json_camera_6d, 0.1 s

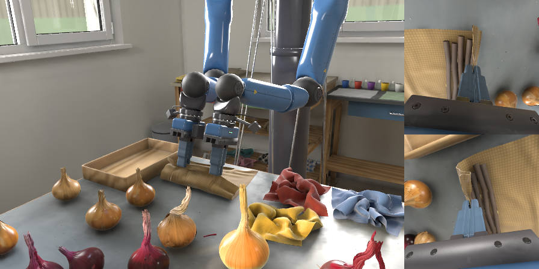R -53 80 1006, -15 99 6, 59 4 81, 2. L 37 96 944, -16 99 6, -58 -4 -81, 2. Base. Camera 452, -3 -95 -31
{"right": {"position": [-0.053, 0.080, 1.006], "rotation": [-0.796, -0.155, 0.585, 0.586, 0.042, 0.809], "gripper": 0.002}, "left": {"position": [0.037, 0.096, 0.944], "rotation": [0.799, 0.163, -0.578, -0.580, -0.042, -0.814], "gripper": 0.002}, "base": [0.000, 0.000, 0.000]}

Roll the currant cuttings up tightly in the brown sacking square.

{"right": {"position": [-0.047, 0.080, 1.014], "rotation": [-0.797, -0.157, 0.583, 0.579, 0.080, 0.812], "gripper": 0.003}, "left": {"position": [0.042, 0.096, 0.952], "rotation": [0.799, 0.160, -0.579, -0.574, -0.081, -0.815], "gripper": 0.003}, "base": [0.000, 0.000, 0.000]}
